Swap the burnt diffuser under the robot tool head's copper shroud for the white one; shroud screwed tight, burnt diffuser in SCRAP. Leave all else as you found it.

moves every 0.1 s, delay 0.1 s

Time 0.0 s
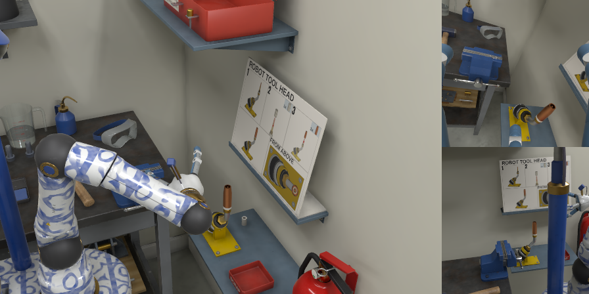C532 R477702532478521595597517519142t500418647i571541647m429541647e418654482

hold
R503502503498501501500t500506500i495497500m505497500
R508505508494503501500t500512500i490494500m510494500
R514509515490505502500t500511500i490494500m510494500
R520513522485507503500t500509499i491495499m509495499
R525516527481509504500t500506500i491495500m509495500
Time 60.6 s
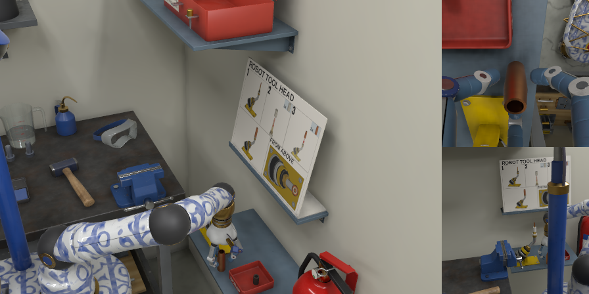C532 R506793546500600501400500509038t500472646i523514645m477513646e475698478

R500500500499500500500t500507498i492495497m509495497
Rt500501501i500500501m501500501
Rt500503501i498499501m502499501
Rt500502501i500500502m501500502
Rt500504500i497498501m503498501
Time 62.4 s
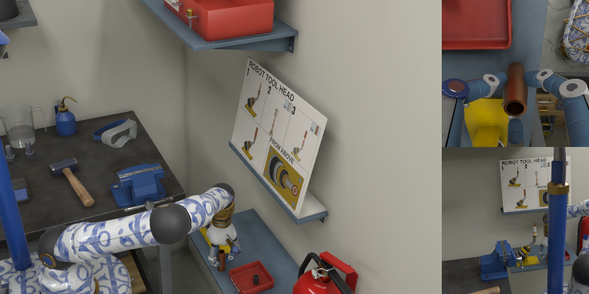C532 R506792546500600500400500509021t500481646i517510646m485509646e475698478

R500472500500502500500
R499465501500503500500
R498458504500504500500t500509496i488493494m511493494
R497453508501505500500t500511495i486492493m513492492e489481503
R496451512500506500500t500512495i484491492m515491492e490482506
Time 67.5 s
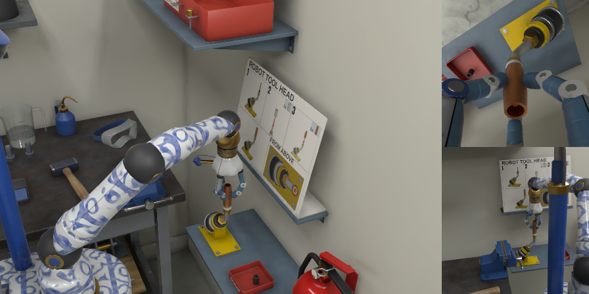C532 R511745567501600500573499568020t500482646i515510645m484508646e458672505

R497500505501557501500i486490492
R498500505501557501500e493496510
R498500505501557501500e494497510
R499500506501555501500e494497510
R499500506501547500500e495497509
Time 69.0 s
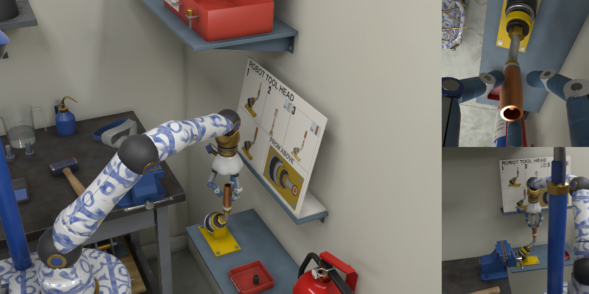C532 R511745569501600500594499535031t500477645i519513646m478512647e457671508

R500499499499444500500m499501500
R500499499499444499500t500499501i501500501
R500499499500444500500m498500501e511509490
R500499499500444500500i501500500
R501500498499444500500
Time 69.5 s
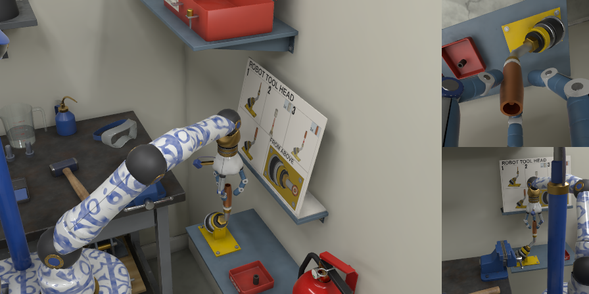C532 R511744568500600500519500598034t500476646i521513646m477513647e462675503

R500500499499444499500i501500500e510511491
R500499499500444499500t500499500
R500499499500444499500
R499499499499446499500t500502500i499499500m503499500
R500500499499455500500t500504500i497498500m505498500e509511494
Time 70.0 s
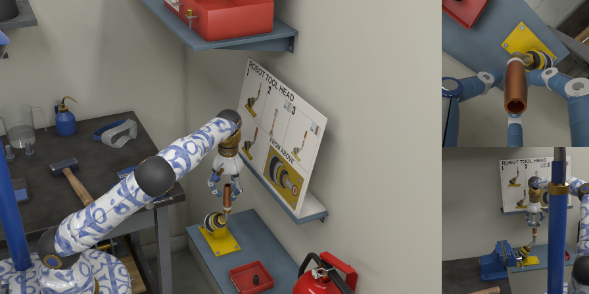C532 R511744568501600500433500574035t500475646i521513646m477512647e466680500

R500500499500467500500
R500500500500480500500t500504500i497498500m505497500
R499500500500490500500t500504500i496498500m505497500
Rt500504500i496498500m505497499
Rt500499500i496498500m501500499
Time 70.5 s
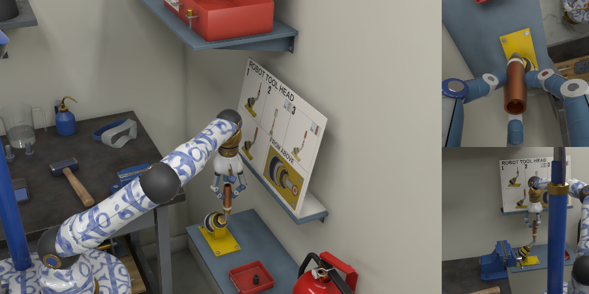C532 R511744567500600501407500538024t500480647i517510647m483510647e469683498

Rt500505498i495496497m507496496
Rt500510495i489493493m514492492
R500500500500502500500t500511495m514492493
R500499499500512500500
R500499499500526500500t500509496
R499499500500541500500i489494495e493492504
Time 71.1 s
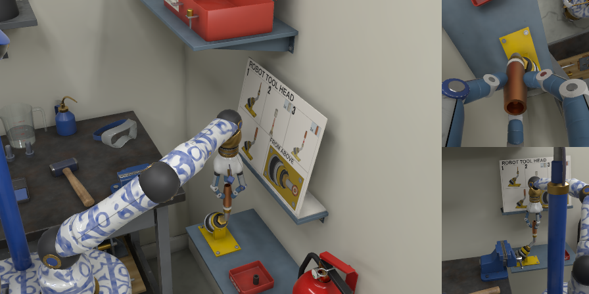C532 R511744567500600500416500554021t500481646i516509646m484509646e468682498

R498499500500551501500t500510496i487493494m514491493
R498499500500555501500t500512495i485492493m516490492
R498499500501556501500t500513494i484492491m518489490
R498499501501557500500t500514494e490489507
R498499501500557501500
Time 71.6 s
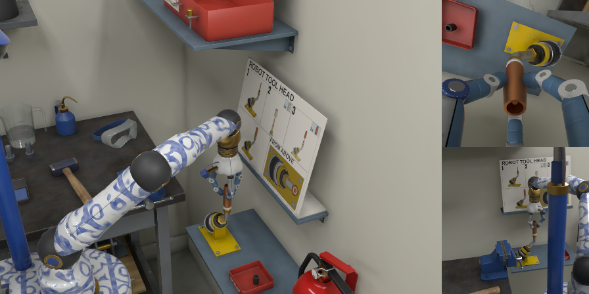C532 R511744567501600500499500600021t500481646i515509646m484509647e462676502

R498499502501556501500i485491492
R498499502501556501500
R498499502501557501500
R498499503501557501500e492494509
R498499504501557500500
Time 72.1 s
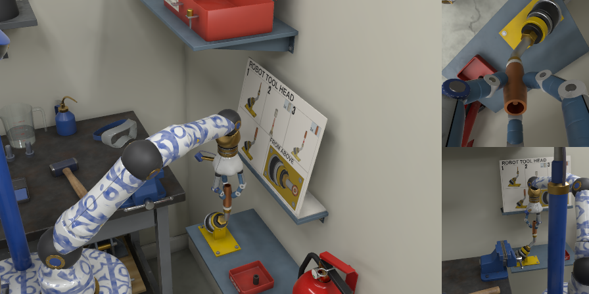C532 R510744567501600500586500551020t500482646i515509646m484509647e457672507

R499499504501556500500
R499499504501556501500
R500499504501555501500
R500499504501547500500e496498506
R500499504501536500500t500510496i489493494m514492493
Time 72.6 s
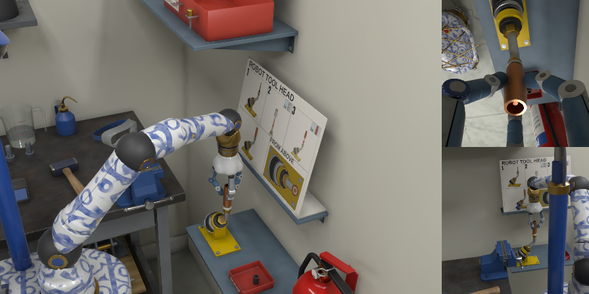C532 R511744568500600499590499457021t500482646i515510646m483509647e454669512

R500499504501518500500t500503499i496497498m505497498
R500499504501502500500t500499500i501500500m499500500
R500499503501487499500t500498500i502500500
R499500502500474499500t500497500i503500500m500500499
R499500501500460500500t500497500i503501500m501500499
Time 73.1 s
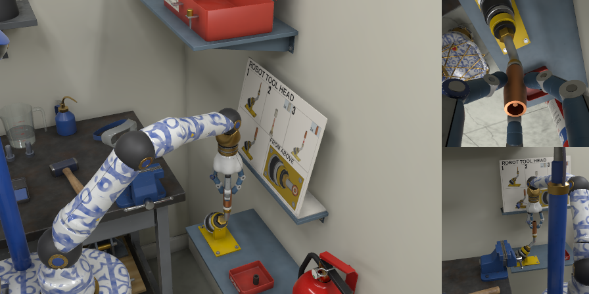C532 R510744568501600499591499459026t500480646i516511646m478510648e454669512

R500501500500449500500t500495500i505502500m499503499
R501501500500443500500t500495500i505502500m500504499
R500500500499442500500e511507490
R500500499499443499500
R501500499500444499500m500499500
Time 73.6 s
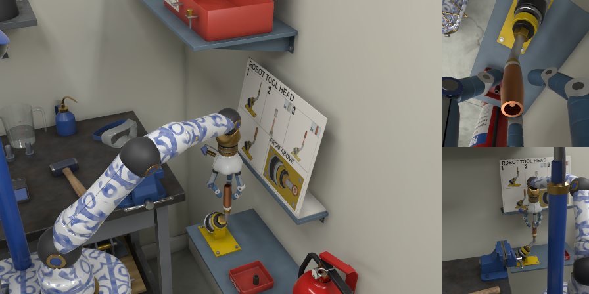C532 R511744568500600500584500553035t500474646i522513646m477514647e458672507

R500500499500444500500m500499500
R500500499499444500500e511510491
R500500499499444499500
R500500499499444499500
R500500500500444500500e511511492
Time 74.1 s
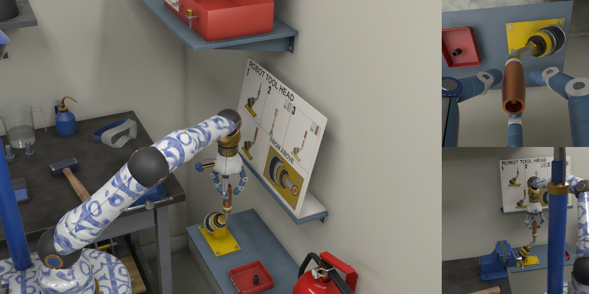C532 R511744568501600500498500600035t500474646i522513646m477513647e463676503

R500501500500444500500
R500501499499444499500
R499500499499446499500t500502500i499499500m503499500e510512493
R500499499500455500500t500504500i497498500m505498500
R501500499500467500500t500504500
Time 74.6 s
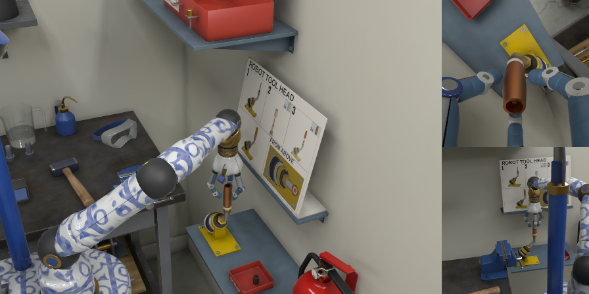C532 R511745568500600500420500560034t500475646i522512646m479512647e467681499

R499500500500481500500t500504500i497498500m504497500
R499500500500491500500t500504500i496498500m504497500
Rt500504500m504497500
R500500500500499500500t500499500i496498500m501500499
Rt500504498i495497497m507496496
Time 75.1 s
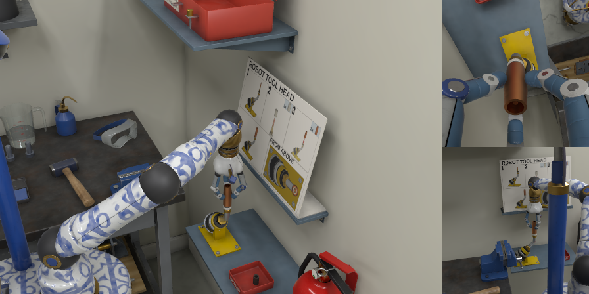C532 R511744568500600500407500538025t500479647i518510647m483510647e469683498

Rt500510496i488493494m513492493
R500500500500502500500t500511496
R500499500500513500500t500509496
R499499500500526500500
R499500500500540500500e494492503
R499500500500551500500t500510496i488493494m512492494
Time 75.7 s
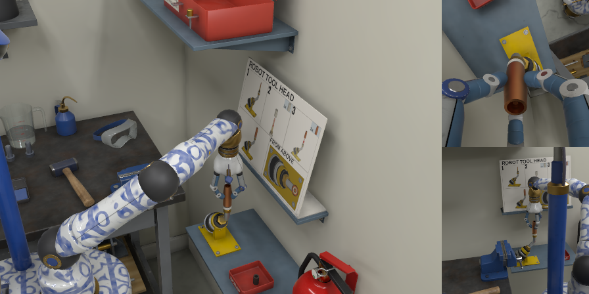C532 R511745568500600500416500555022t500481646i517510646m484509646e468682499

R498499500500555501500t500511495i486493493m514491493
R498499501501557501500t500513494i485492492m516490491
R498499501501557501500i485492491m517489490e490490507
R498499501501556501500
R498499502501556501500i485492492
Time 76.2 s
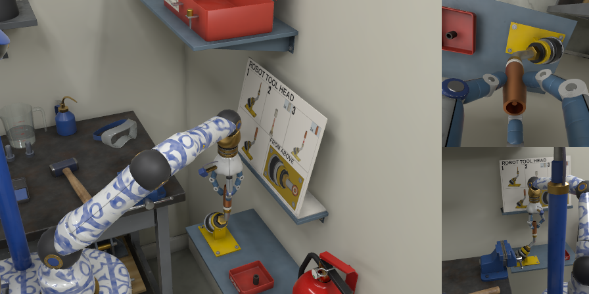C532 R511745567500600500499500600021t500481646i516509646m484509646e463676502

R498499502501557500500
R498499503501557501500e491493509
R498499503501557501500
R498499503501556501500
R498499504501556500500e493495509
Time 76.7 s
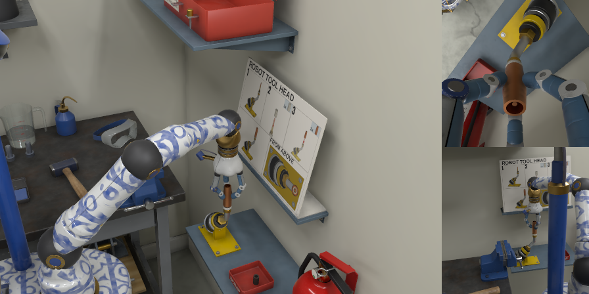C532 R511745567500600500591500542021t500481646i515509646m483509646e457671508

R499499504501556500500
R499499504501555501500
R499499504501547501500
R500499504501536500500t500509496i490493495m514491493
R500499504501518499500t500503499i497497498m505497498
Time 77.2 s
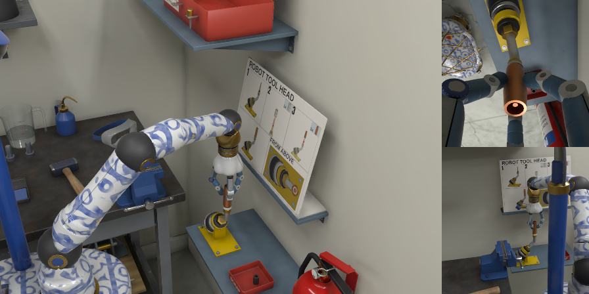C532 R511745568500600499590500457021t500482646i515510646m483510647e454670512

R500499504501502500500t500499500i501500500m500499500
R499499503501487500500t500498500m500500499
R499500502500474500500t500497500i502501500m500499499
R500500501500460499500t500496500i503502500m501500499e507504492
R501501501500449499500t500496500i504502500m499501499
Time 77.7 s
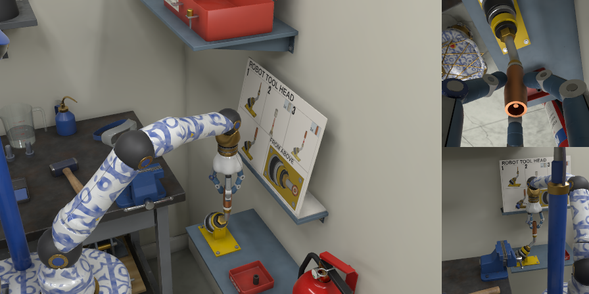C532 R510744568500600500591500459026t500480646i516510646m478512647e453669512

R500501499499444500500i503502500
R499500499499443500500m500501499
R500500500499444500500t500499501i502501501e510507490
R500500499500444500500t500498501i502501501
R501500499500444500500
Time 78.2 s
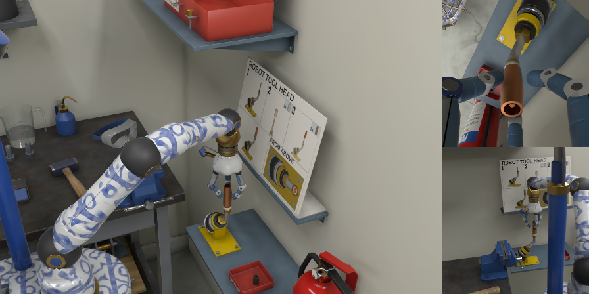C532 R510745568500600500585500553033t500476646i520512646m478513646e458672507

R500500499499444499500i502500500
R500500500499444499500i501500500e510510491
R499501499499444500500i501500500
R500500499500444500500
R500500500500444499500
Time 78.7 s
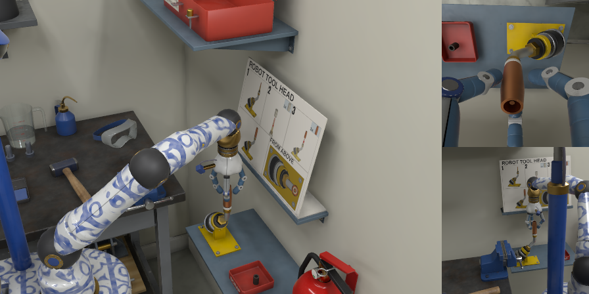C532 R511745568500600500498500600035t500475647i522513646m478513646e463677503

R500500500500444499500e511512492
R500500499499446499500t500503500i498499500m502499500
R500500499499455500500t500505500i496498500m504498500
R499500500499467500500t500505500
R500500500500481500500t500505500i496498500m504498500
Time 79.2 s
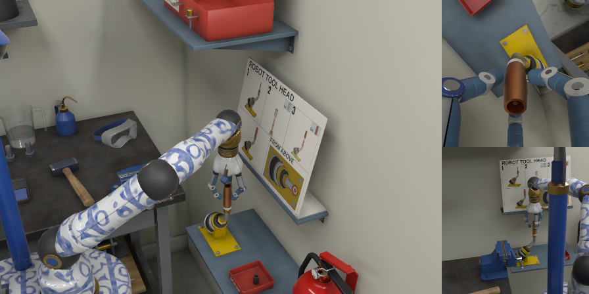C532 R511745568500600500416500555031t500477647i521512647m479512646e468682499

R500500500500491500500t500503500i496498500m504498500
Rt500500499i498499500m504498500
R499500500500499500500i500500499m504498500
Ri500500499m502499500
R500500500t500507498i493495497m505497497
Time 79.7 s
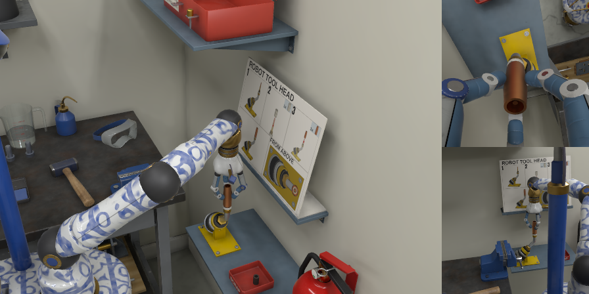C532 R511745568500600500408500538025t500479647i518511647m484509647e469683499

R500500500500502500500t500511497i488493495m509495495
R500500500500513500500t500509497i490494496m508496496
R500500500500526500500t500509496i489493495m509494495e497496501
R499500500500540500500t500510496i487492494m511493494
R499500500501550501500t500511495i486492493
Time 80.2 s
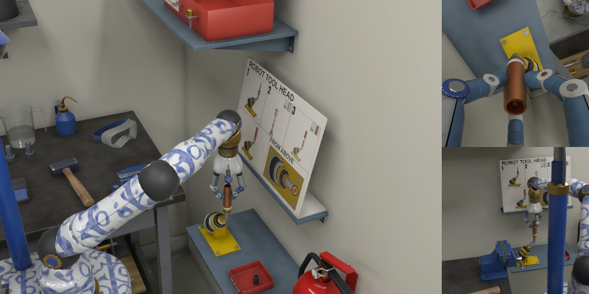C532 R511745568500600500416501555022t500481646i517510646m485509646e468682499

R499499500501556501500t500513494i485491492m514492492
R499499500501557501500t500514493i484490491m516491491e491490506
R499499501500556501500t500515494
R499499501500556501500
R498499501501557500500
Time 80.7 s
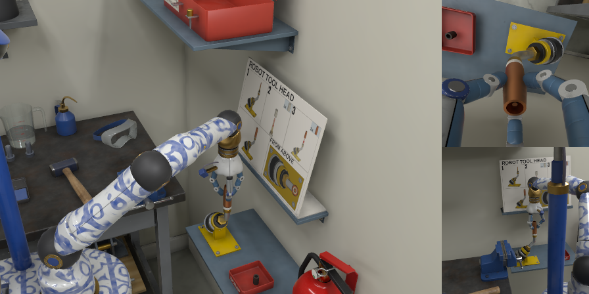C532 R511745568500600500509500600021t500481646i516510646m484508646e462675504

R498499501501557500500e490492507
R498499501501556501500
R499499502501557501500i485488491m518490490
R499499502501556500500
R499499502501556500500
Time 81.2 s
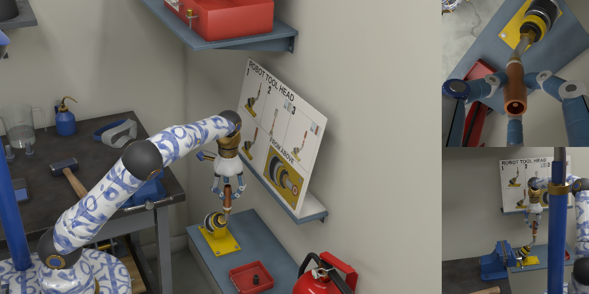C532 R511745567500600500586500551021t500482647i515510646m484509646e458672507

R499499503501557501500e493495508
R499499503501555501500
R499499503501547500500
R499499503501536500500t500510495i488491493m513493493
R499499503501518500500t500503499i496496498m505497498
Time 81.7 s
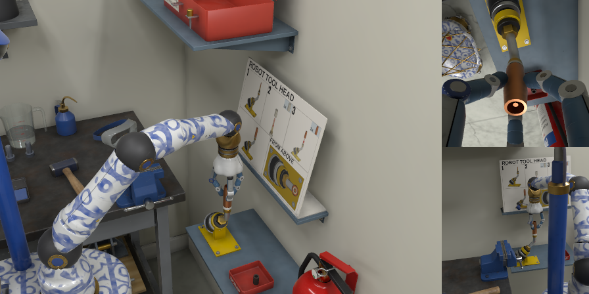C532 R510745567500600500587500451021t500482646i515511646m484509646e453669512

R499499503500502500500t500499500i500499500m500499500
R499499503500486499500t500498500i501500500m499500500
R500500502500474499500t500497500i502500500
R500500501500460500500t500497500i502501499m500500499e508505492
R500500500499449500500t500494500i505502500m498502499
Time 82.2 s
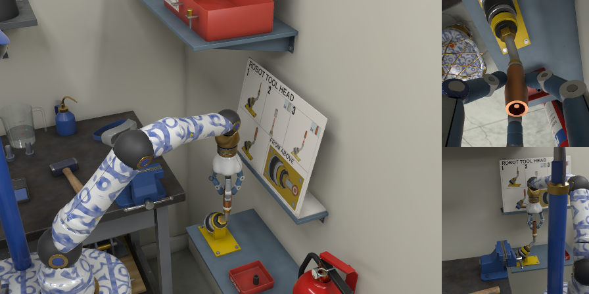C532 R510745568501600500594499466027t500479647i517512647m480510647e454670511

R501500500500444499500m498504499
R500500500500443499500i504501500
R500500500499444500500e511508490
R500500500499444500500
R500500500499444499500m500499500
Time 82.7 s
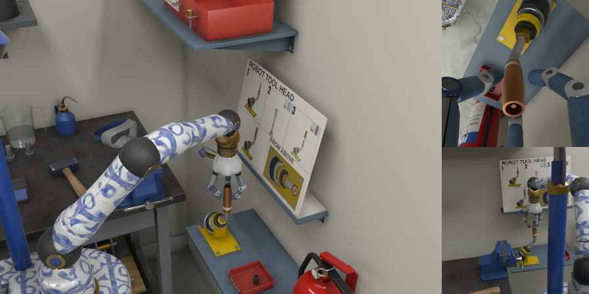C532 R510745568500600500585500553036t500474647i521513646m477513646e458672507

R500500499500444499500m500499500
R500500500500444500500e511511491
R500500500499444500500
R500500500499443499500
R500500500499444499500e511511492
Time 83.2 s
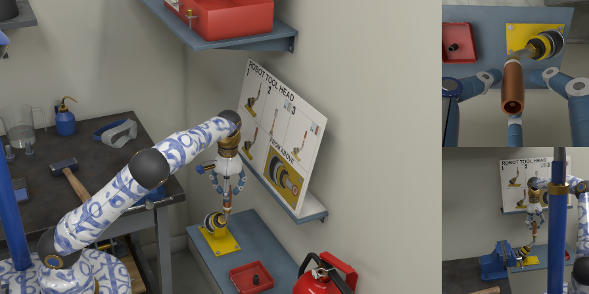C532 R511745568500600500498500600036t500474647i522513646m477513646e463677503

R500501499499444499500
R500500500500446500500t500503500i499499500m502499500
R500500500500455500500t500505500i497498500m504498500
R500500500500467500500t500505500e507509496
R500500500500480499500t500505500i497498500m504498500
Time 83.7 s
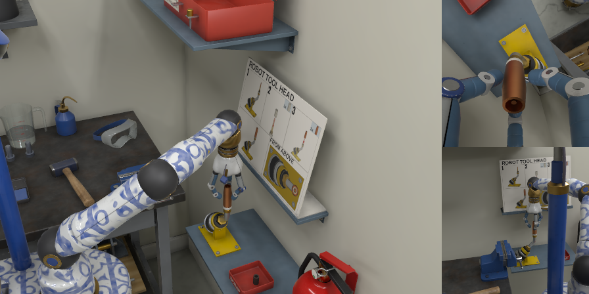C532 R511745568500600500417500555032t500477647i521512646m479512646e468682499

R499500500500491499500t500501500i497498500m504498500
R499500500500497500500i497498500m504498500
Ri496498500m504498500
Rt500500499i501500500m504498500
Ri501500500m504498500
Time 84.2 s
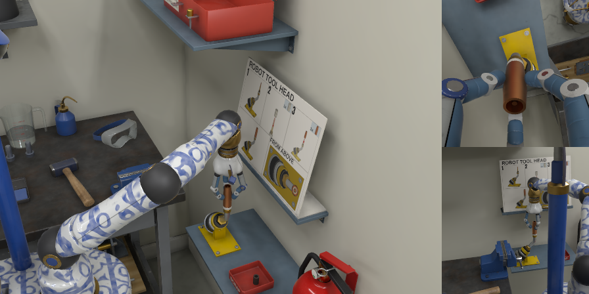C532 R510745568500600500408500538024t500478647i518510647m484509647e469683498

R500500500500502500500t500507498i493496497m506497497
R500500500500512500500t500512495i486492493m512494493
R500500500500526500500t500513495i485492493m513493492
R500499500500540500500t500514494i484491491m514491491
R499499500500551501500i483491491m514490491e492491506
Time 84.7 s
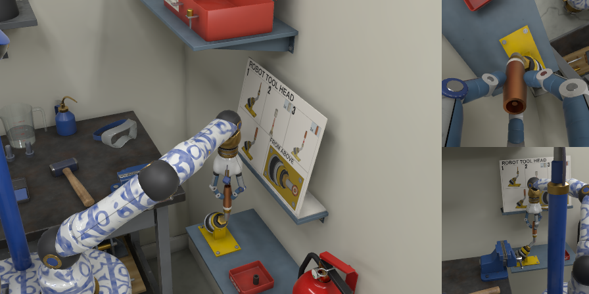C532 R511745568501600500426500567021t500480646i517509646m487509646e467681500

R499499500500556501500t500516493i481490489m517489489
R499499500501556501500t500518491i479489488m519488487
R498499501501556500500i479488487m520487486
R498499501501557500500t500518491e491491507
R498499501501557501500
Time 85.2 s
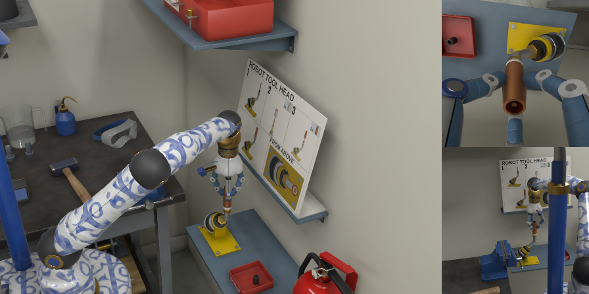C532 R511746568501600500520500598020t500480646i515509646m486508646e462676503

R498499501501557501500
R498499502501556501500
R498499502501556501500
R498499503501556501500e492494509
R498498503501557500500
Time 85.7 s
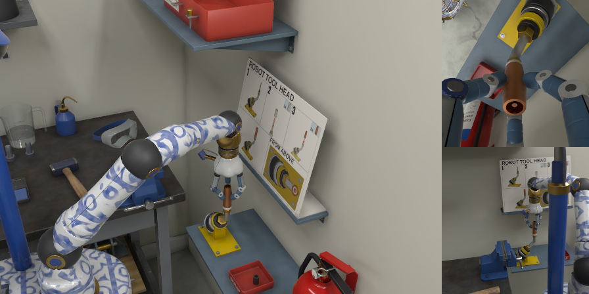C532 R511746567500600499594500533020t500480646i515509646m485508646e457672508

R498499503501557500500
R498499504501555501500
R499498504501547501500
R499498504501535500500t500513494i486489491m517490490e497498504
R499499504501518499500t500504498i495496497m506496497
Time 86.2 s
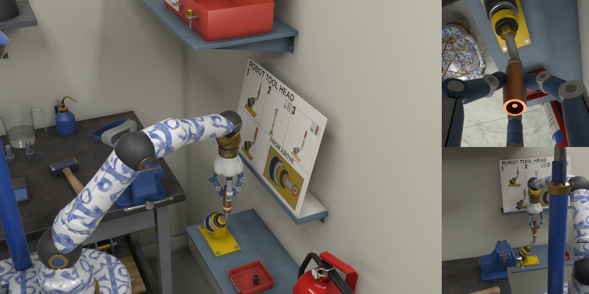C532 R511746567500600499587500451020t500481646i514510646m484508646e454670512

R499499504501502499500t500499500i501500500m500499500
R499499504500486500500t500498500i501500500m499500500
R500499502500474500500t500497500i502500500
R500500501500460500500t500497500i502500500m501500499
R500500501500449499500t500496500i504502500m500501499
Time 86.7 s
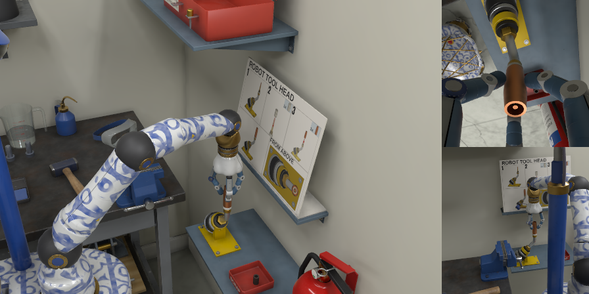C532 R511745568500600500594500465027t500479646i516511646m479509648e454670512

R500501501500444499500t500498500m501502498e510506490
R500500500499443500500i502501500
R500500499499443500500
R500500500499444500500i501500500m499501500
R499500500500444499500t500499500i502500500e510508490
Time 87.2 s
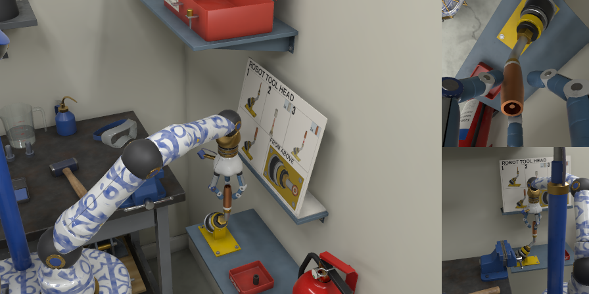C532 R511745568500600500572500569031t500476646i519513646m480511646e459673507

R500500500500444499500t500499501m498501501
R500500499499444500500t500498501i502500501
R500500500499444500500
R500500500500444500500m499501500e511511491
R499500499500444499500i501500500
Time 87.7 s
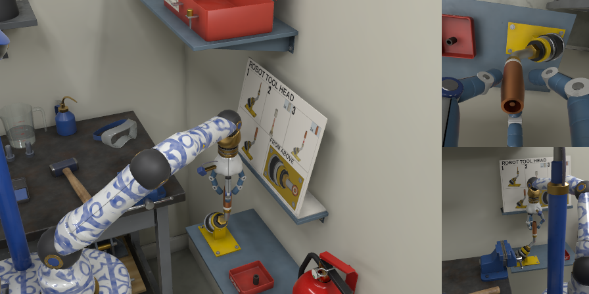C532 R511745568500600500478500597035t500474647i522513647m478512646e464678502

R500500499499444499500
R499500500499445499500t500503500i497498500m502499500e511512494
R500500500500455500500t500505500i495497500m504498500
R500500500500467500500t500505500
R500500501500480500500t500505500i495497500m504498500
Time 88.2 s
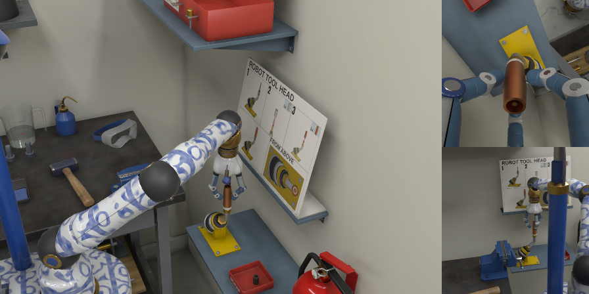C532 R511745568500600500414500550029t500478647i519511647m480512646e468682499

R500500500500491500500t500501500i495497500m504498500
R500500500500497500500i499499499m504498500
Ri500499499m504498500
Rt500500499m504497500
Rm504497500
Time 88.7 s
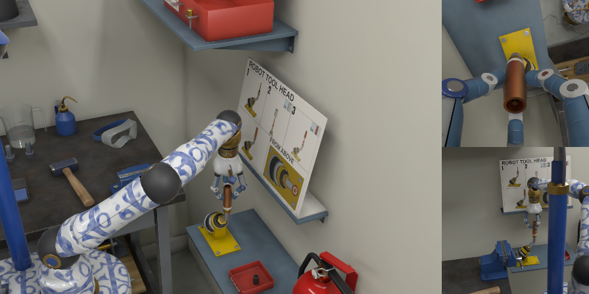C532 R511745568500600500408500538024t500478647i519511647m485509647e469683499

R500500500500502500500t500505498i494496497m504497498
R500500499500512500500t500512496i485491493m512493493
R500500499500523500500t500516494i481489490m516491490
R500499500500531500500m516490490
R500499500500534500500t500516492i481488489m518489488e495494503
R499499500500535500500t500515493i483489490m516490489
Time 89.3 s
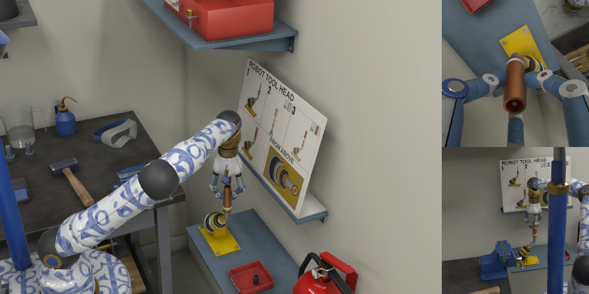C532 R511745568500600500426500568020t500480647i516510646m487508646e467681500

R499499500501536501500t500517492i481487488m518488488
R499499500501537501500t500518491i479486487m521487486
R499499500500537500500t500519490i478485486m522487485
R498499500500532500500
R498499500501527501500e496497502
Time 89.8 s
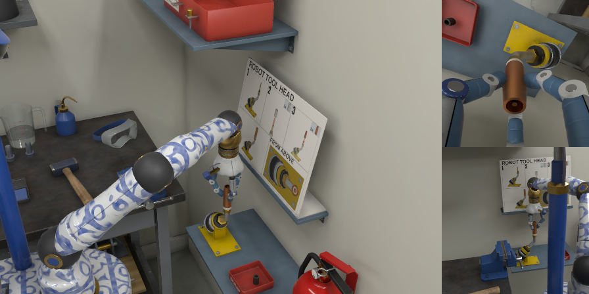C532 R511746568500600500478501597020t500480646i516510646m487508646e464678502

R498499500501524501500
R498498501500523500500
R498498501500523500500
R498499501501524500500
R497499501501524500500
